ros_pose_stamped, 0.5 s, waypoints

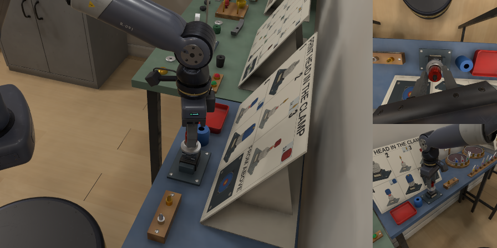R 501 -310 100, 0 -1 -100, 39 92 -1, 35. Camera 231 -827 638, 34 68 -65, 91 -42 3
pose: {position: {x: 0.5015, y: -0.3098, z: 0.1004}, orientation: {x: 0.197, y: 0.980, z: -0.004, w: 0.000}}
gripper: {position: 0.0348}

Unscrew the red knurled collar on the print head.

pose: {position: {x: 0.5017, y: -0.3102, z: 0.0998}, orientation: {x: 0.181, y: 0.983, z: -0.004, w: 0.000}}
gripper: {position: 0.0000}
